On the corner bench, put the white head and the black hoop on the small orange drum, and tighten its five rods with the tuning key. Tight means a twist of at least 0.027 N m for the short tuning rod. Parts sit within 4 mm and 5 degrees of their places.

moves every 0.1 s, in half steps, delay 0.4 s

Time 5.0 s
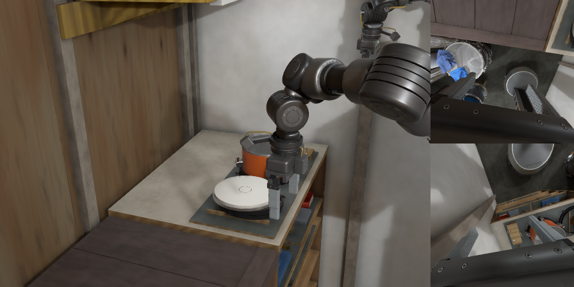C524 R637615671500600500454500411110e697542649 L538636477500600500545500589110e575554428

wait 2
L498502496503498501500
L496506491507496501500
L493510486513494500500e511518462
L491514482521490501500e516526448
L490520483525488502500e520536435
L488526484530486503500e523550427
L487532486535484504500e526564419
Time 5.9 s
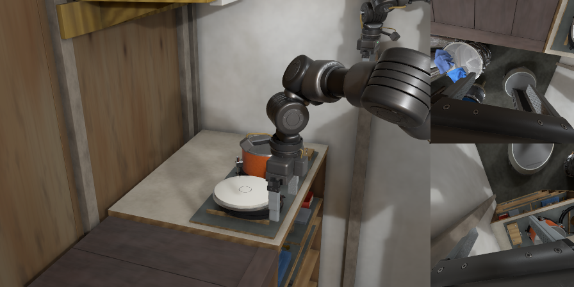C524 R637616671500600500454500411110e697542649 L537637476500600503544497590110e575555426

L485536492541482503500e527580417
L485542501546482503500e528594418
L481546511550480503500e528610423
L480548527553480504500e524620433
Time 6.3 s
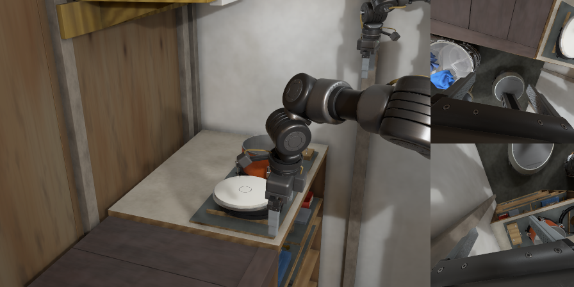C524 R637616671500600500455500411110e697542649 L535641473497598522536481591110e579562414

L478548543554480503500e518634445
L478546561558480501500e513644461
L479540578559482499500e503648479
L481530595557484500500e497650499
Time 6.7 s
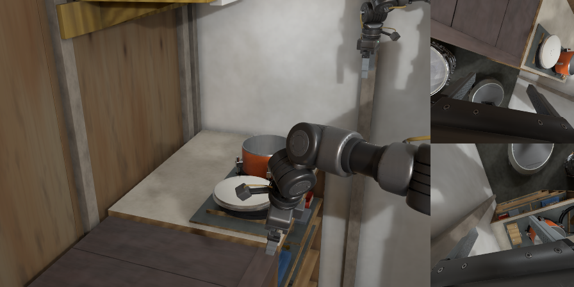C524 R637615671500600500455500411110e697542649 L532650474490585551524452584110e584580397

L485520609556486498500e486646518
L492508619553488495500e477628535
L500502622549490492500e473616546
L504488617545494492500e472598553
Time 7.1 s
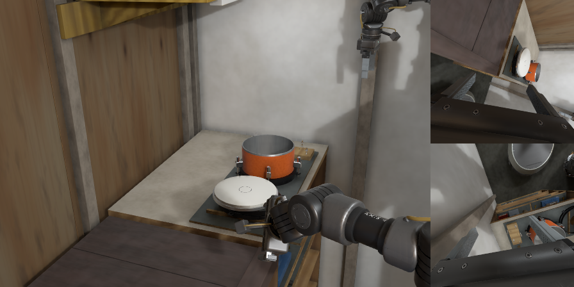C524 R637615671500600500455500411110e697542649 L527659487482558579515422561110e587608389

L511484612540496492500e470586558
L515480601534498493500e471572560
L517478592528500494500e472558557
L516478572522500496500e478544548
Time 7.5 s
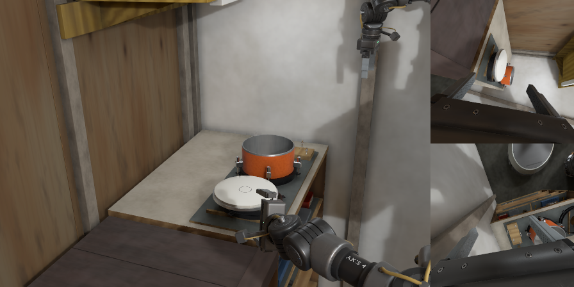C524 R637615671500600500454500411110e697542649 L526660511477528593507405530110e583636395

L515482555518500496500e483530539
L511488537512502497500e489520527
L507494519505502497500e493510514
Le498504505
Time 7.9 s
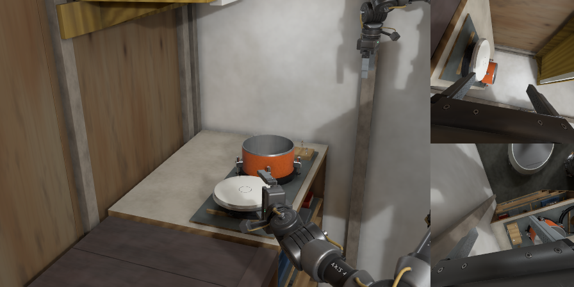C524 R637615671500600500454500411110e697542649 L529656532477507597502400508110e577651407

hold
hold
L500500500
L500500500500500500460
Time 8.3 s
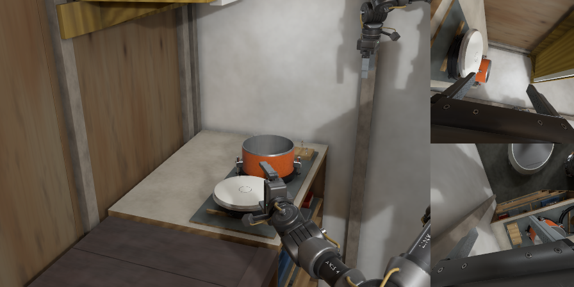C524 R637616671500600500455500411110e697542649 L531654538478500597500400500110e574656413

L497520504500500500460
L497548508500500500460
L499568512500500500460
L499570512500500500460
L496568511500498500460
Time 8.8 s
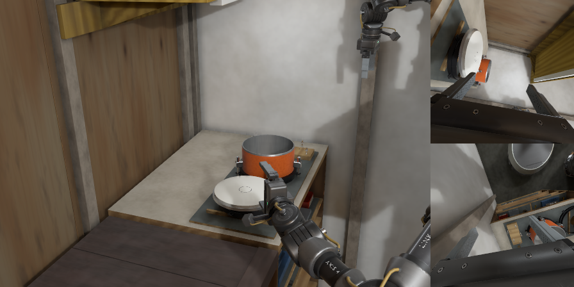C524 R637615671500600500455500411110e697542649 L531654538478500597500400500106e574656413

L496568511500498500460
L498566514500500500500
L497564517
L493554528e498528534
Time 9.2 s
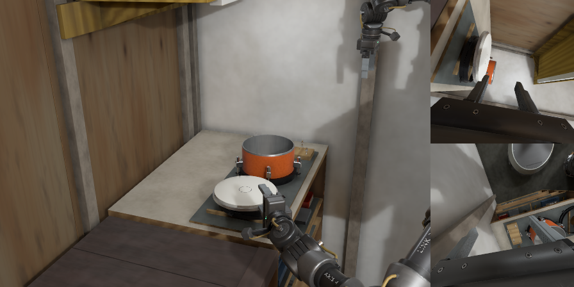C524 R637615671500600500455500411110e697542649 L530667541478500597500400500049e576662416

L491548537e494526543
L490532540e491522542
L493520537
L495506522
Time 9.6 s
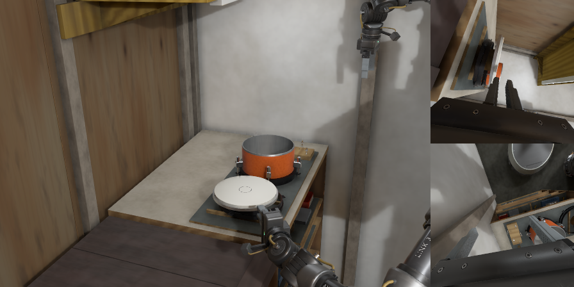C524 R637615671500600500454500411110e697542649 L529681544478500597500400500016e578669421

hold
hold
hold
hold
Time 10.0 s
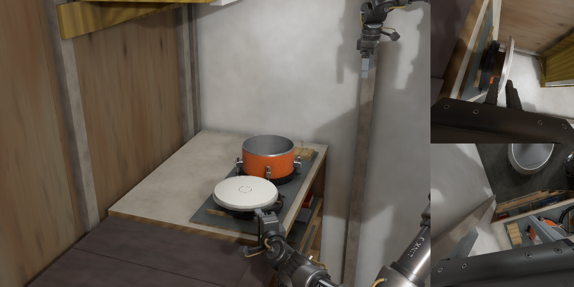C524 R637616671500600500455500411110e697542649 L528687551478500597500400500016e577674429

L497500517
L495500531
L493498532
L495498522
L498500510500498500500
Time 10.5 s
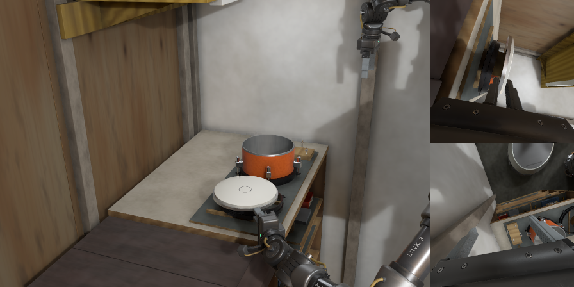C524 R637615671500600500455500411110e697542649 L528687552477500597500400500016e576674430

L500500504
L500498500
hold
hold
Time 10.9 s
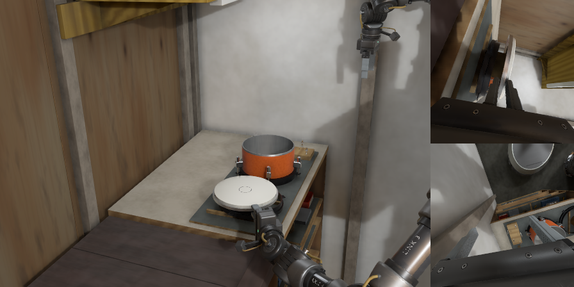C524 R637616671500600500454500411110e697542649 L526686557477500597500400500016e575676435

L500500500500500500484
hold
hold
hold
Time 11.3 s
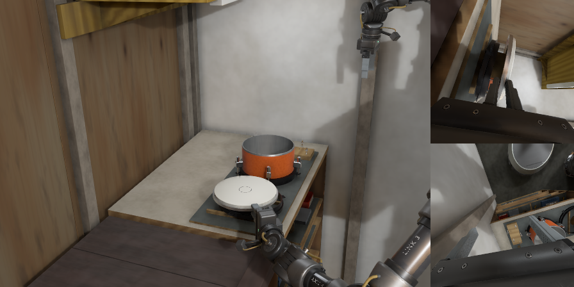C524 R637615671500600500455500411110e697542649 L526686558477500597500400500016e575676436

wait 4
L500484500
L500466500
L500438500
L503420501
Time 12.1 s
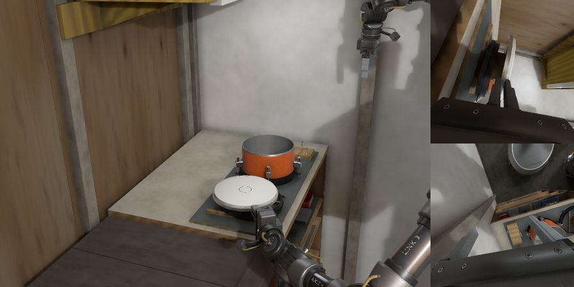C524 R637615671500600500454500411110e697542649 L526686558477500597500400500008e575676436

L503416512e474470497
L510430531503502501500
L518454562503504501500
L527480591500506500500
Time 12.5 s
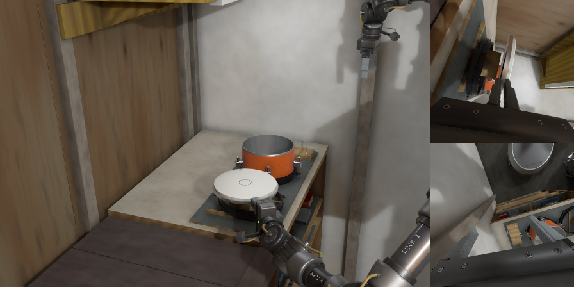C524 R637615671500600500454500411110e697542649 L526678558477500597500400500008e574674435

L531494609500508500500
L534498614500510500500
L536500614500510500500e484508603
L536498614500510500500
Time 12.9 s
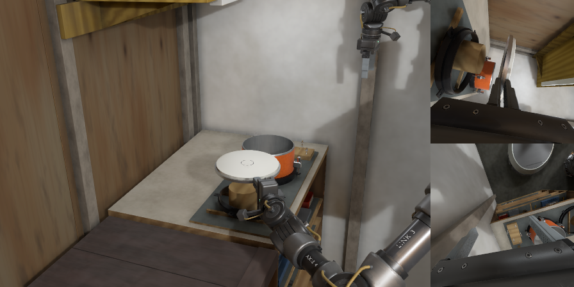C524 R637615671500600500454500411110e697542649 L529666566478499598500400499008e569671438

L534500614500508500500
L535500616500508500500
L536502614500508500500
L534500610500508500500e505484604
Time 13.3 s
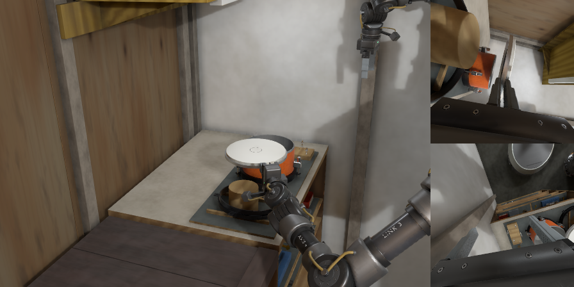C524 R637616671500600500455500411110e697542649 L536665590485500599500400500008e565674459

L527508591500506500500
L522516569500504500500
L512524539
L503518516
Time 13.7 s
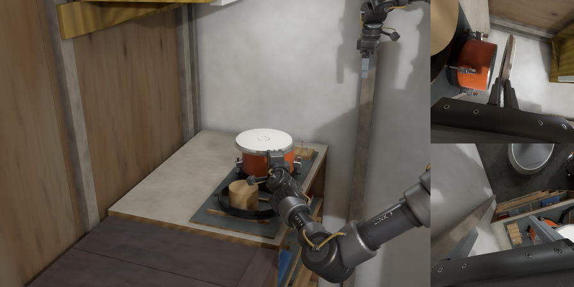C524 R637616671500600500454500411110e697542649 L543665613491499600500400499008e566674481

L501514502
hold
hold
hold
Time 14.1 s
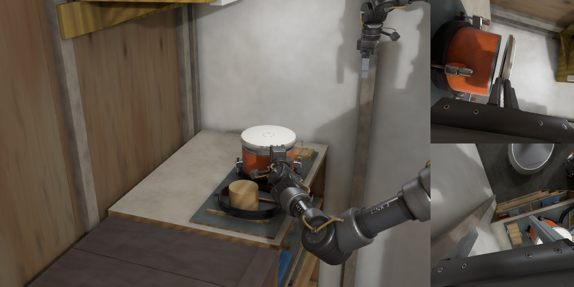C524 R637616671500600500455500411110e697542649 L547669626494500600500400500008e568672495

hold
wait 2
L499506498497500499500
L498512496
L499516498497502499500
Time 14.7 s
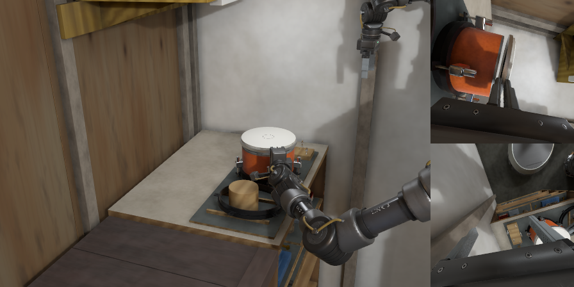C524 R637616671500600500454500411110e697542649 L547670626494500600500400500008e569673496

L499518498
L500518500
L500520500
L500516500
L500510500
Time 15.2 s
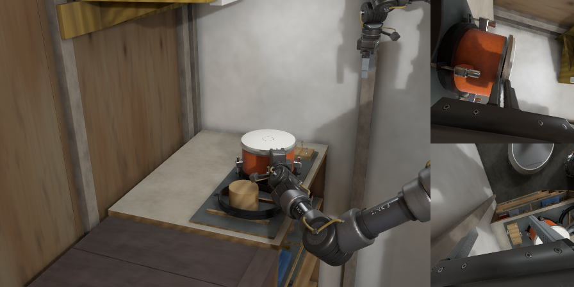C524 R637615671500600500454500411110e697542649 L547672626494501600500400501008e569673496

L500504500
hold
hold
L500500500498500501510
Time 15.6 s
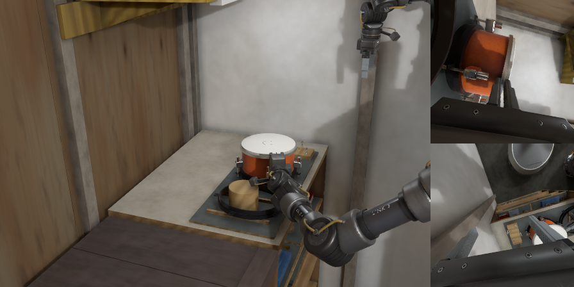C524 R637616671500600500454500411110e697542649 L546676626494502600499400502008e570674496

L500500500498500501506
hold
hold
hold
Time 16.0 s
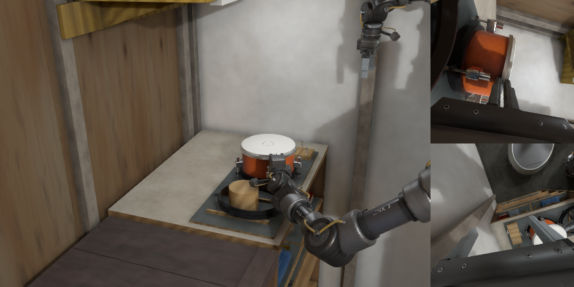C524 R637615671500600500454500411110e697542649 L546676626494501600500400501008e570674496

hold
L502498475
L503490450
L503466426e481506423
L504436414e474494411
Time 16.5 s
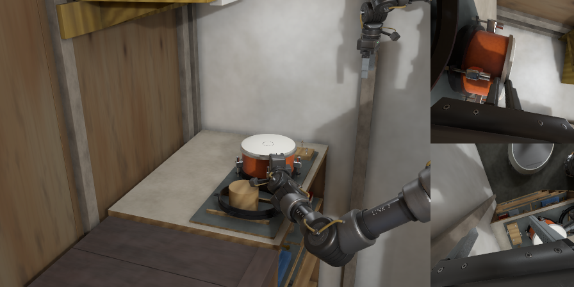C524 R637615671500600500454500411110e697542649 L546676626494502600500400502014e570674496

L505420407e470482408
L505420412e473478415
L505446445e482482447
L501478479
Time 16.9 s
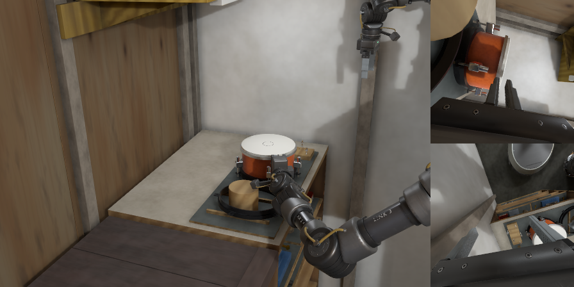C524 R637616671500600500455500411110e697542649 L547672615494502600500400502014e568676487

hold
L499500503
hold
B500500503
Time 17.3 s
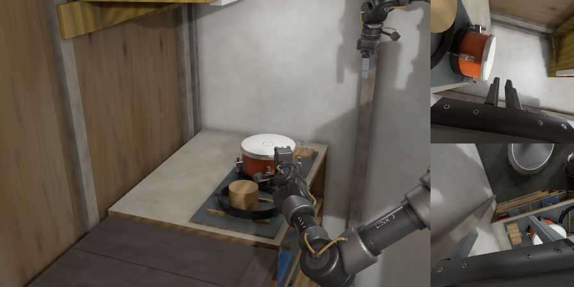C524 R637615671500600500455500411110e697542649 L548659601494502600500400502014e563672471

B501500510
B501500521
R497500499 B502500533
L497502497 B503500545
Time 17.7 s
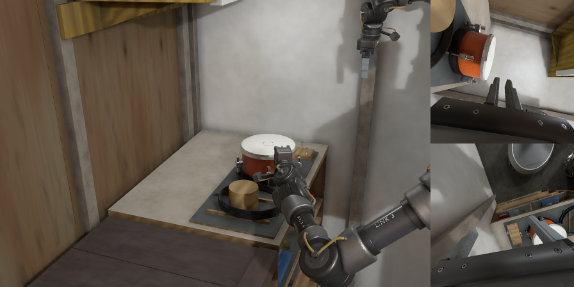C524 R637616671500600500455500411110e697542649 L548659601494502600500400502014e563672471

R497498497 L498500494 B504500554
B504500562
R497500497 B504500569
L499500498500498500500 B504500575
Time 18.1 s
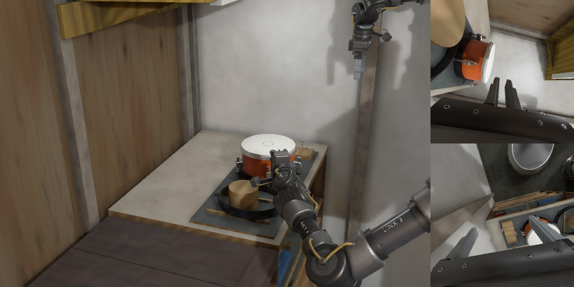C524 R626616668500600500461500408110e690542650 L542659592488502599500400502014e565672465

B505500579
B505500583
B505500583
B505500582
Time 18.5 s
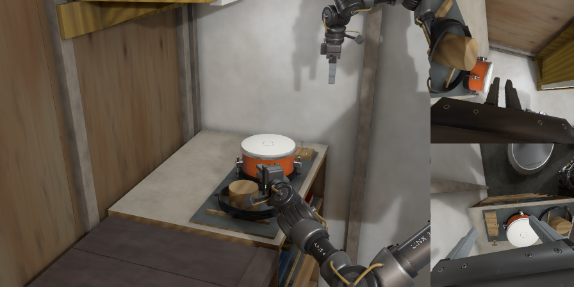C524 R598616656500600500478500402110e665542650 L529659565470502595499400502014e575672446

R502498500 B506500581
B505500577
B504500572
B504500563
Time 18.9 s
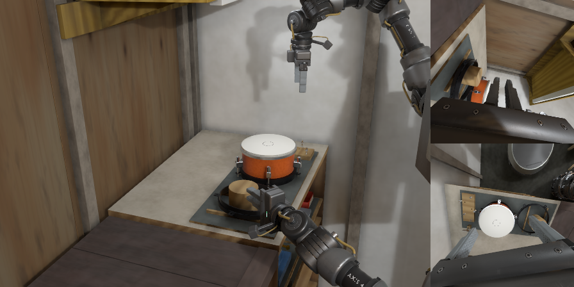C524 R566616633500600500502500400110e634542643 L521659529447502585499400502014e593672424

B504500554
L501498502 B503500546
R501500504 B502500536
L501500503 B502500525
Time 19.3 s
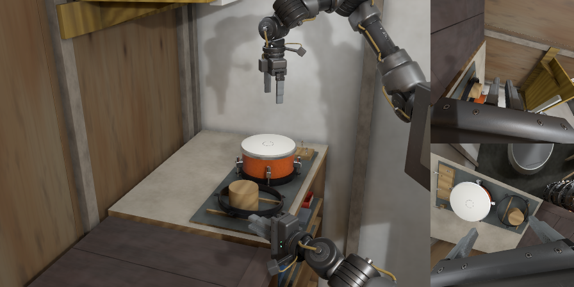C524 R543615606500600500523500403110e605542630 L521659495430502572498400501014e615672407

R503500503 L500498504 B501500512
hold
hold
R501500503 L501500503
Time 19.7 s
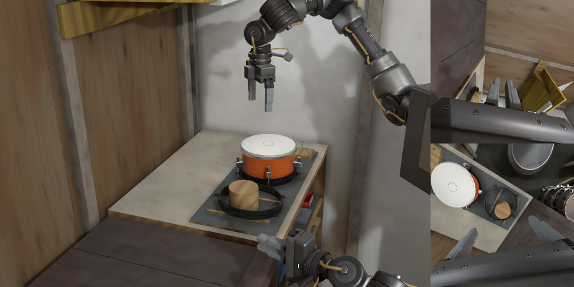C524 R532615589500600500535500406110e590542619 L524659475422502563498400501014e630672400

hold
L501500498502502501500
hold
L500500500500500500500
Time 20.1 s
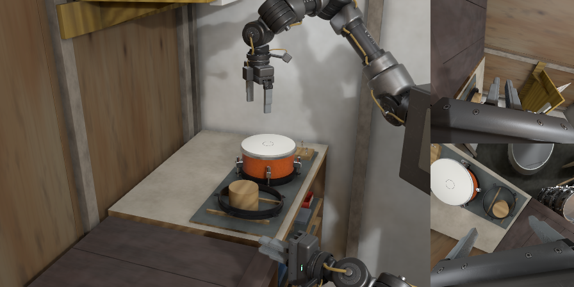C524 R532616587500600500536500407110e588542617 L525659474421502562498400501014e632672399

hold
hold
hold
E497500
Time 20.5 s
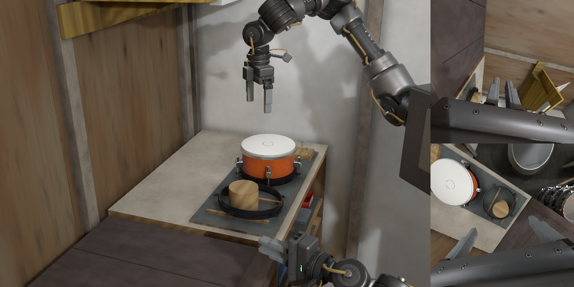C524 R532615587500600500536500407110e588542618 L525659474422501562499400501014e632672399

E478500
E448500
E416500
E398500
E401500
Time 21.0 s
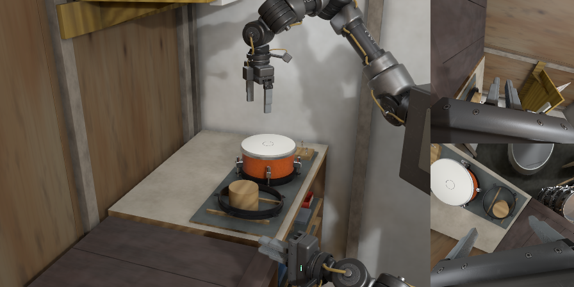C524 R532615587500600500536500407110e588542618 L525659474422502562499400501014e632672399

E426500
hold
hold
hold
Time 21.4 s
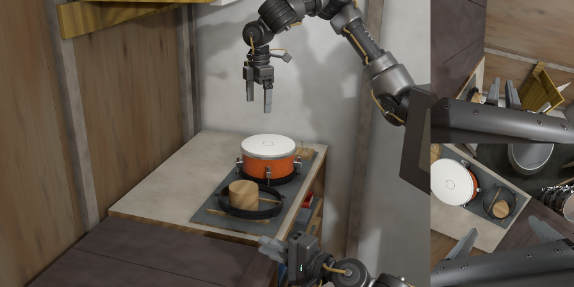C524 R532616587500600500536500407110e588542617 L525659474422502562499400501014e632672399

hold
hold
hold
R502506502500496500460
